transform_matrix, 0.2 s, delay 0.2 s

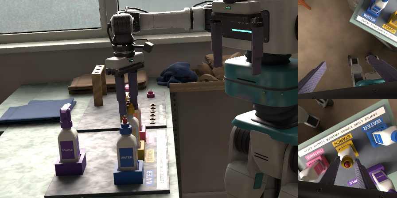R 488 -156 174, 0 0 -100, 95 33 0, 43. L 361 187 333, 0 0 -100, 0 -100 0, 128. Base. Camera 1236 1092 610, -53 -80 -27, -82 57 -6
right matrix: -0.327 0.945 0.000 0.488 0.945 0.327 -0.002 -0.156 -0.002 -0.001 -1.000 0.174; gripper: 0.043
left matrix: 1.000 0.001 0.001 0.361 0.001 -1.000 0.000 0.187 0.001 0.000 -1.000 0.333; gripper: 0.128
base: 0.000 0.000 0.000

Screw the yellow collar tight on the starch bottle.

right matrix: -0.943 0.332 0.001 0.488 0.332 0.943 0.000 -0.156 -0.001 0.000 -1.000 0.173
left matrix: 1.000 0.001 0.000 0.361 0.001 -1.000 -0.001 0.187 0.000 0.001 -1.000 0.333
